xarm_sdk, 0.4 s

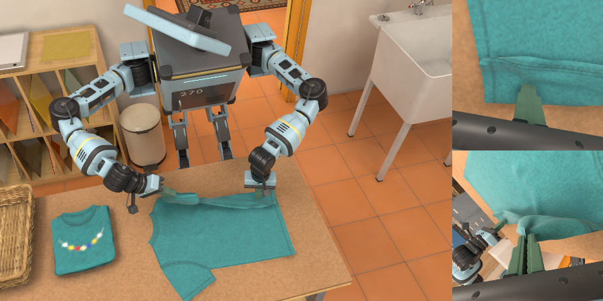R 552 -214 934, -1 74 -68, -39 -63 -68, 3. L 558 101 816, 0 0 -100, -31 -95 0, 0. Base. Camera 1370 -240 2048, -64 17 -75, 26 97 0
right.set_servo_cartesian([552.1, -214.1, 934.1, -135.0, 16.8, -15.7])
right.set_gripper_position(23)
left.set_servo_cartesian([558.3, 101.3, 816.3, -179.8, 0.0, -18.0])
left.set_gripper_position(0)
base.move(0.0, 0.0, 0.0)

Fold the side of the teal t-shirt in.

right.set_servo_cartesian([575.6, -215.8, 922.5, -139.6, 26.9, -24.7])
right.set_gripper_position(4)
left.set_servo_cartesian([557.7, 101.7, 814.6, -179.8, 0.1, -18.0])
